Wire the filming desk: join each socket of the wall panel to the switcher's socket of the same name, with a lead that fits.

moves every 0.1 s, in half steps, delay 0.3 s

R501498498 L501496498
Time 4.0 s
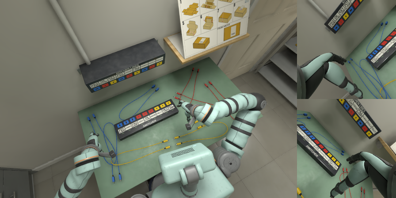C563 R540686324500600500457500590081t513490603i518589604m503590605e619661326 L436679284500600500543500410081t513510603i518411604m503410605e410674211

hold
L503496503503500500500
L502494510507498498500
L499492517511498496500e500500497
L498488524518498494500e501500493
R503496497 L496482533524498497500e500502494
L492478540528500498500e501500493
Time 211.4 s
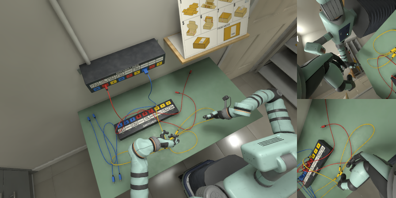C563 R568708324406527480518591538013t514521591i514558591m505536563e667693352 L522684297536550579409500542013t514479591i515443592m505463563e492675204

R452524483558456496500
R454526483556456495500
R457526482556456495500
R460526482558456494500
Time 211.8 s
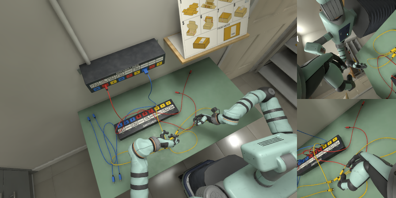C563 R556715319417543465500564577013t514521591i514558591m505536563e655688350 L522684297536550579409500542013t514479591i515443592m505463563e492675204

R462526483556456492500
R464530483550458493500
R469538484544464495500
R476546488532476496500
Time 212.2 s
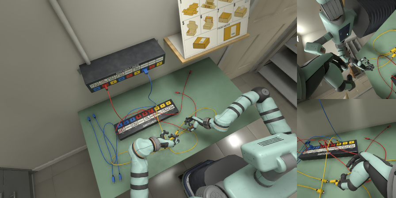C563 R547722315432563461472527592013t514521591i514558591m505536563e645684347 L522684297536550579409500542013t514479591i515443592m505463563e492675204

R482546490520486498500
R491536492508492499500
R497524495
R500510497
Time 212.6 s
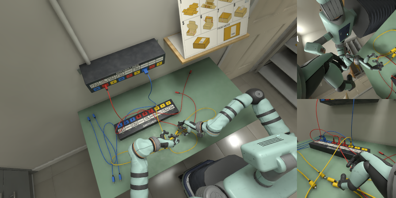C563 R540732312444576467451502587013t514521591i514558591m505536563e637686345 L522684297536550579409500542013t514479591i515443592m505463563e492675204

hold
R503498500
hold
hold
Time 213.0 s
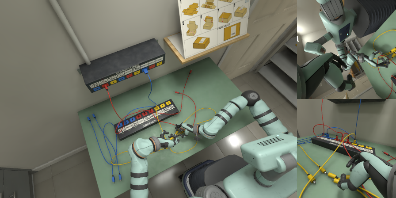C563 R539737311445577467449500586013t514521591i514558591m505536563e636688345 L522684297536550579409500542013t514479591i515443592m505463563e492675204

hold
R506496500
hold
R504496501
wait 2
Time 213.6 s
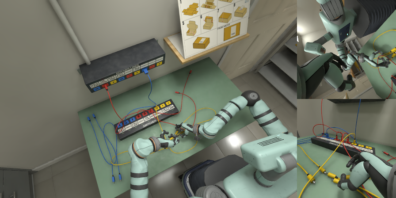C563 R539737311445577467449500586013t514521591i514558591m505536563e636688345 L522684297536550579409500542013t514479591i515443592m505463563e492675204

hold
R495502493
R488510490
R476520485
